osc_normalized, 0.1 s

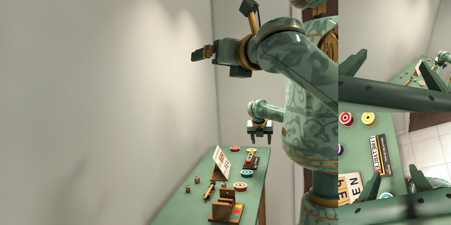R 178 -323 148, -11 -52 -84, -97 23 -1, 60. L 362 366 549, 48 -88 -7, -87 -45 -20, 110. Base. Camera 371 1058 553, 17 -97 -17, -98 -15 -9

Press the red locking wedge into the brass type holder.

done
